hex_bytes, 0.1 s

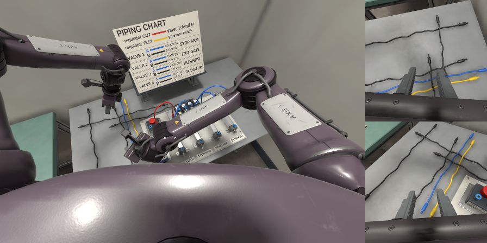R -232 570 183, -64 69 33, 47 0 88, 39. L -365 541 362, -49 87 -12, -14 6 99, 39. Base. Head 0 62. Camera 1565, 0 88 47, 100 0 0

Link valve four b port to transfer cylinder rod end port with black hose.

8057CE81583D7FE7C69D37AF81E9238098C97C6A08800800800800800
